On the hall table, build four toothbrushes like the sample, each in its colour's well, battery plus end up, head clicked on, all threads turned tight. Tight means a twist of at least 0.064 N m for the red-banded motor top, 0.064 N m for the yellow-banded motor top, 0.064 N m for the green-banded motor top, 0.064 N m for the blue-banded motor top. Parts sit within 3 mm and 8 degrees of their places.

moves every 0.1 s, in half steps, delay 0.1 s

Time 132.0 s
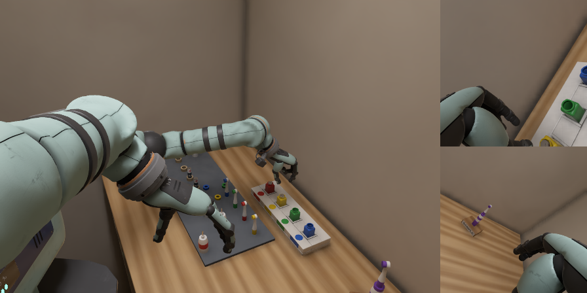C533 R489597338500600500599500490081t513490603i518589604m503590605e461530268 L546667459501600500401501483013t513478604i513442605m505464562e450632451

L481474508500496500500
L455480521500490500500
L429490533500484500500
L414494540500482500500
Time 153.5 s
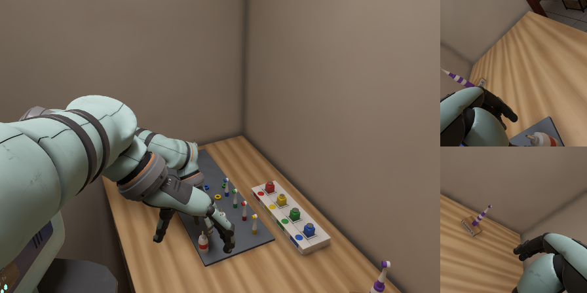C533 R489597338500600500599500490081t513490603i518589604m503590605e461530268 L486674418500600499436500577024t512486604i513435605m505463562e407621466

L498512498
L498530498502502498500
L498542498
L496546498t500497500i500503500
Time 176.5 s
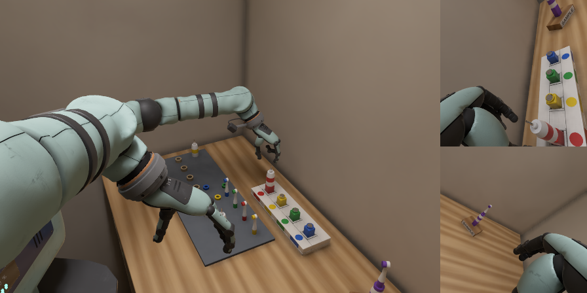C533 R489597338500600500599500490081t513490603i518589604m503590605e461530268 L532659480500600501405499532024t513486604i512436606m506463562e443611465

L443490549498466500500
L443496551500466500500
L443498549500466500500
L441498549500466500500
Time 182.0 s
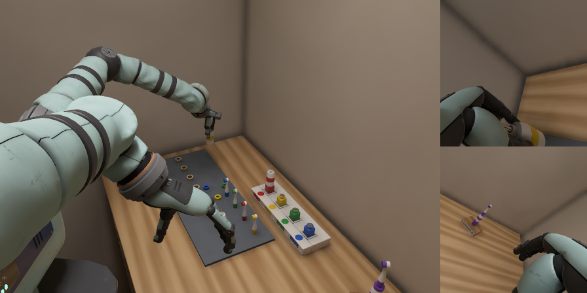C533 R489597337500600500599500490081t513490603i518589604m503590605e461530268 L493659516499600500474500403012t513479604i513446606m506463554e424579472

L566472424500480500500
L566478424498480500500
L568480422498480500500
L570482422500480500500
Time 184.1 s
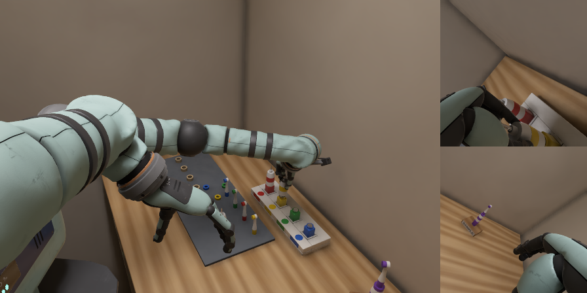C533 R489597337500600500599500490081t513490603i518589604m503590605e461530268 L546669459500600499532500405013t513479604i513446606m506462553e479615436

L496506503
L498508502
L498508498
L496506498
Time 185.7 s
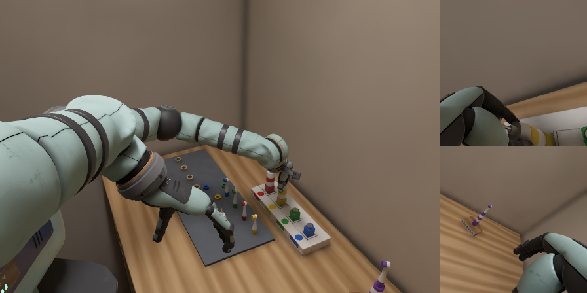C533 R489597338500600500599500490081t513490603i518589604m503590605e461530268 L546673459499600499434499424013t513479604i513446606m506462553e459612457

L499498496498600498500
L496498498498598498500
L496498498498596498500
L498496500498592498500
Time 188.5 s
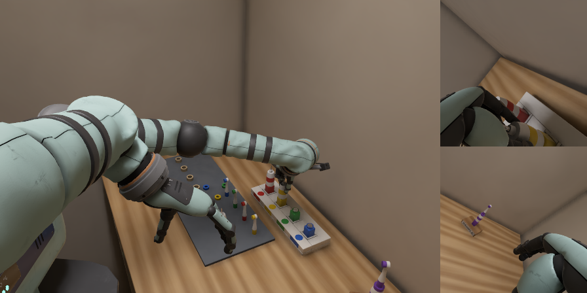C533 R489597337500600500599500490081t513490603i518589604m503590605e461530269 L546673459500600500515500401013t513480605i512445606m505463562e475615441

L496498500498596500500t501486496i502514495m500500497
L498496498498600500500i502513496
L499496496498600500500t500485496i502514496m500500497
L499496496498600500500
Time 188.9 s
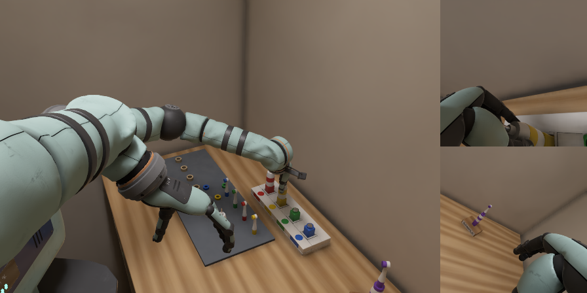C533 R489597338500600500599500490081t513490603i518589604m503590605e461530268 L546673459499600500445499417012t513479604i513446605m505463559e461611455

L499494496498600500500m500500497e455468539
L498494498498598498500
L498496500498594498500
L498496500498592500500i502515495m500500498
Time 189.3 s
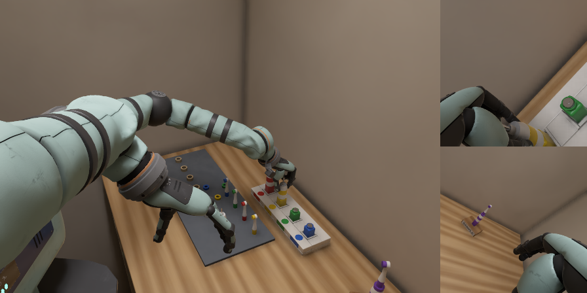C533 R489597338500600500599500490081t513490603i518589604m503590605e461530268 L546674458498600500403498475012t513479604i513445606m505463556e454606462

L498494500498590498500
L500494500498588498500t500488497i502512496
L500494502498592498500t500495499i501504499m500500501
L498494500498592498500t499500500i500499500
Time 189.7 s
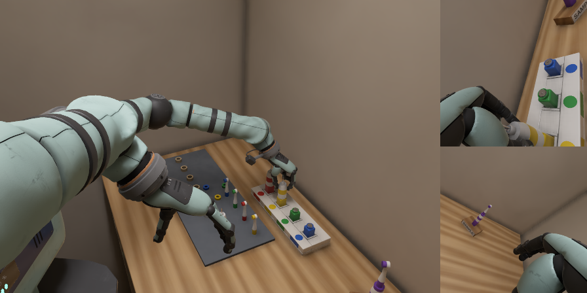C533 R489597338500600500599500490081t513490603i518589604m503590605e461530268 L546673459498600500409499542013t514479605i513445605m505463555e457611458

L497496496498562498500t500501500i500499500
Lt500502500i500498500
L497494496502504500500t500502500i500498500
L496494498t499505500i500494500
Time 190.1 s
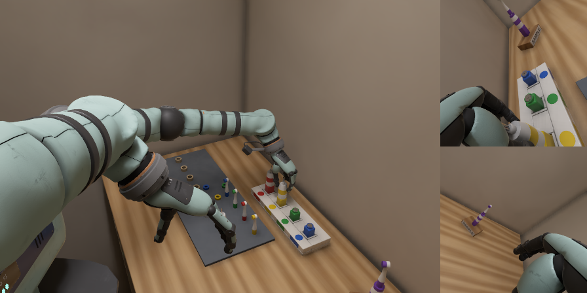C533 R489597337500600500599500490081t513490603i518589604m503590605e461530268 L546673458499600499425500566016t514481605i513443606m505463556e463613453

Li500494500m500501503
Lt499502500
L498498498500494500500m500500504
L498496500502462500500t500499500m500500503
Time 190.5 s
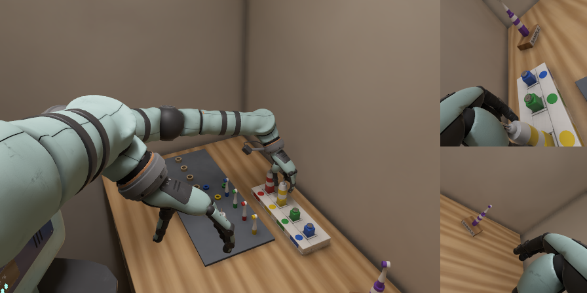C533 R489597338500600500599500490081t513490603i518589604m503590605e461530268 L546673459499600499423500564022t513485605i513437606m505464559e463613453

L498496500502424500500m500500503
L496494498500412500500i500501500
L496494498500414498500
L497496496500414500500
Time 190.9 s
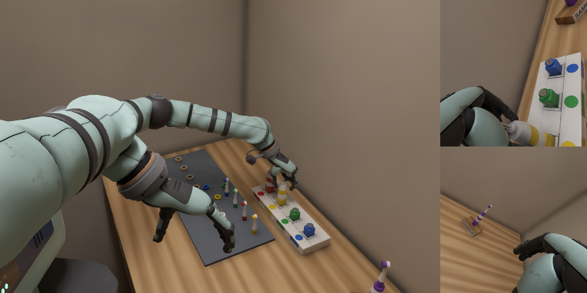C533 R489597338500600500599500490081t513490603i518589604m503590605e461530268 L546673459498600500400498509021t513484605i513437606m505464562e454606462

L499496496498416500500
L500496498500412498500
L500496500502406498500
L498494502502402500500
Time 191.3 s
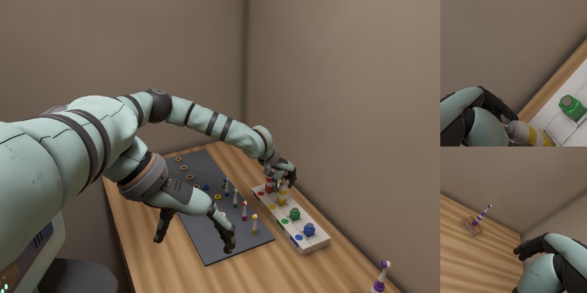C533 R489597337500600500599500490081t513490603i518589604m503590605e461530268 L546674459499600499416499445021t513484605i513438606m505464562e456606460

L498494502502400500500
L498496500502400500500
L496496498502400502500e566522440
L496496498502400502500t500495500i500506500
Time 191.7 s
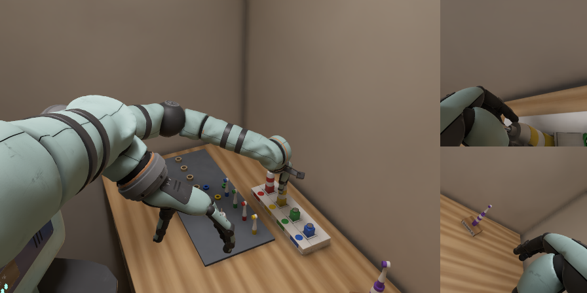C533 R489597338500600500599500490081t513490603i518589604m503590605e461530268 L546673459500600499476499403021t513484605i513438606m505464562e468611450

L496496498502400502500
L495498495502416502500t500495500i500506500
L493498495502454502500t500495500i500506500
L495496495500502502500t500499499i500502499
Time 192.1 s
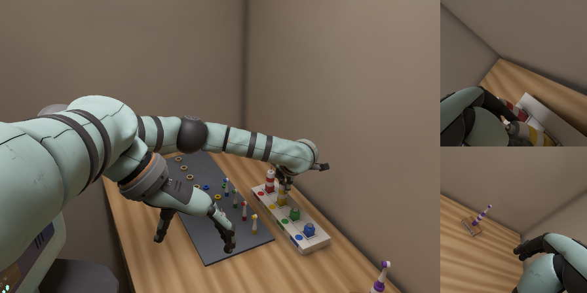C533 R489597337500600500599500490081t513490603i518589604m503590605e461530268 L546673459500600500532500405013t513480605i513443606m505464562e480613436

L496496500498552500500t501494498i501507498m500500499
L496498501498586500500t501489497i502512496m500500497
L496496500500598500500t501486496i502514496
L497494496500598500500m500500497e442476563
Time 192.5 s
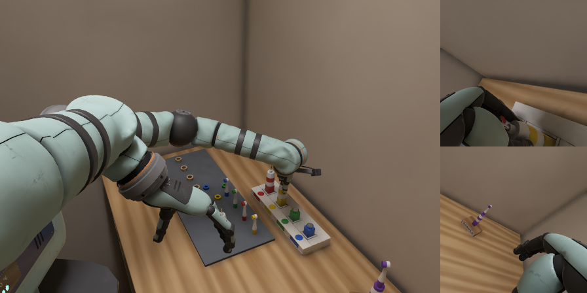C533 R489597338500600500599500490081t513490603i518589604m503590605e461530268 L546674459499600500479500402012t513479604i513445605m505463560e468612449

L499494496498598500500m500500497
L499496496498600500500t500487497
L499496496498600500500m500500497
L498494498496598500500
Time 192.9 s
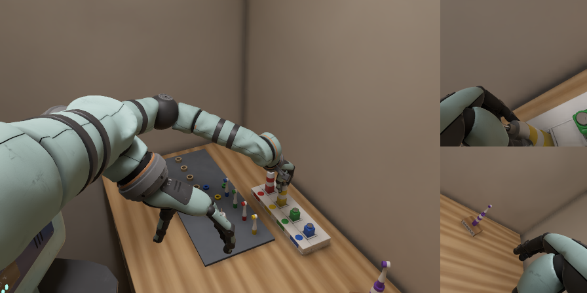C533 R489597337500600500599500490081t513490603i518589604m503590605e461530268 L546674459498600500418499442012t514478604i513445605m505463557e457606460

L496494500496594498500
L498494500498588498500m500500498
L500494500500584498500
L500494500498584498500t500488497i502512497m500500498
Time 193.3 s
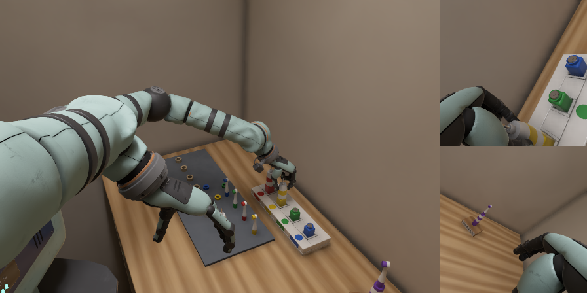C533 R489597338500600500599500490081t513490603i518589604m503590605e461530268 L546674459498600500400498506012t514478604i513445605m505463555e454605462

L498494500498590500500t500495499i501505499m500500499
L498496498498594498500t500501500i500499500m500500501
L497496496498570498500
L497496494t500502500i500499500
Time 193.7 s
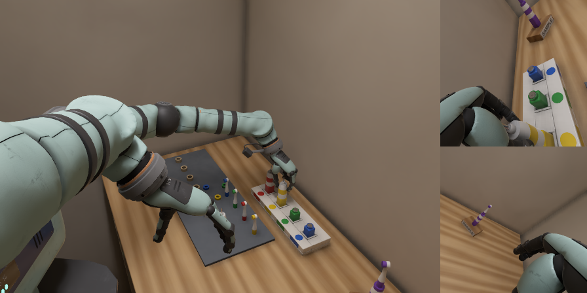C533 R489597338500600500599500490081t513490603i518589604m503590605e461530268 L546674459499600499423500563014t514480604i513443605m505463555e462613454

L498494498502476500500i500498500
L498494500504430500500t500504500i500496500
L494496499502414500500t499504500i500495500m500500503
L494496497500416498500t499503500m500500505
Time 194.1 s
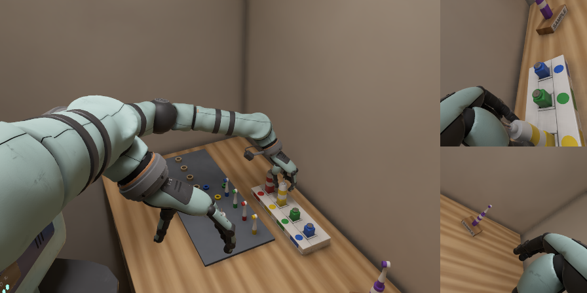C533 R489597338500600500599500490081t513490603i518589604m503590605e461530268 L546674459498600500404498529019t514483604i513440605m505463556e455608460

L499496496500418500500t499501500m500500505
L499496494498416500500m500500504
L500496496500412498500
L500494500502408498500e524508485
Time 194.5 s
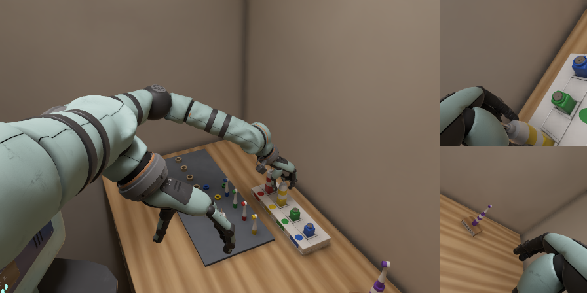C533 R489597337500600500599500490081t513490603i518589604m503590605e461530268 L546674458498600499406498466021t513484604i513438606m505463561e455603462

L498494502502404500500m500500501
L498496502502400500500
L498496500502400500500
L496496498502400500500
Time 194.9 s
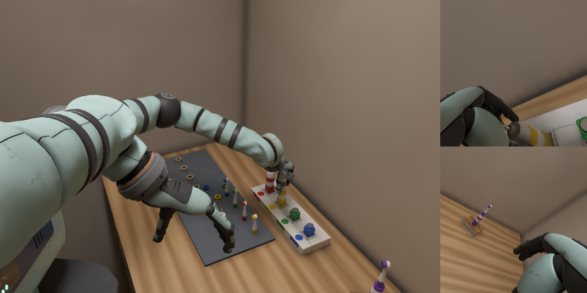C533 R489597338500600500599500490081t513490603i518589604m503590605e461530268 L546674459500600499453499412021t513484604i513438606m505464562e464608455

L496496498502400502500t500497500i500503500
L496496498502400502500t500495500i500505500
L494498497502408502500t500495500i500505500
L493498495500444502500t500496500i500506500
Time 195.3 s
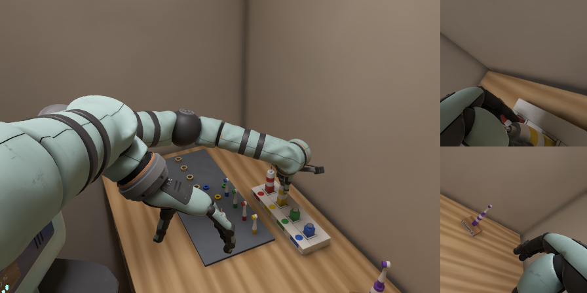C533 R489597337500600500599500490081t513490603i518589604m503590605e461530268 L546673459500600500524500403015t513480604i513442606m505464562e478612439

L493496495500486502500t500496500i500505500
L496496498500536502500t500499500i500502500e478492530
L496498500500578500500t500494499i500506498m500500499
L494498499498596500500t500489497i501511496m500500497
